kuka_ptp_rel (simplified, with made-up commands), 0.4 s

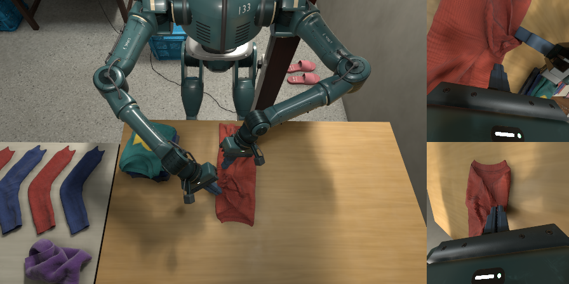R joints 82 23 -97 68 -70 45 -161, 602 -16 36, 20 59 -78, 31 -79 -52, 3. L joints 90 29 -105 99 -104 47 -89, 514 13 46, 31 -40 -86, 19 -86 47, 0. Torso joints 329. Base. Camera 817 -41 859, -43 2 -90, 0 100 2

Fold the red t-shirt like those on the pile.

R: GRIP(0.1)
L: PTP_REL {A1 2.85, A2 3.57, A3 1.31, A4 4.80, A5 1.86, A6 2.54, A7 0.26}
